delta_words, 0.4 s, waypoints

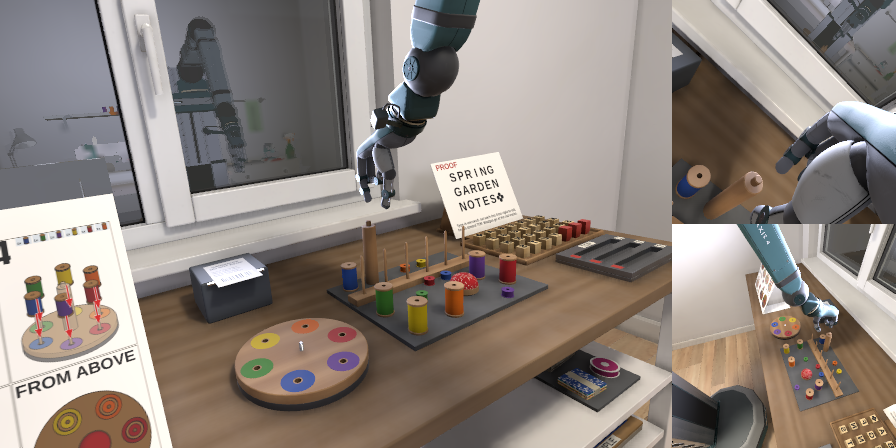R 59 143 692, -4 100 5, -51 -7 86, 22, tips 15 20 124, 16 71 125, 6 43 73. Base. Camera 323, -2 26 97, 100 9 0

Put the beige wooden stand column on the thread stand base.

R left 16 down 30 away 24 tipnear 3 ccw 1 tipright 2 open 4t500498500i499504501m500500502
